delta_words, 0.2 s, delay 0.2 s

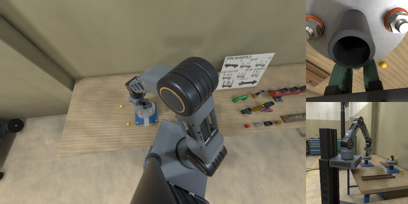R -93 619 291, 0 100 0, -53 0 -85, 18. Base. Head 22 65. Camera 1589, 0 91 42, 100 0 0

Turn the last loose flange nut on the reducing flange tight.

R right 0 cw 2 open 15 B500500500
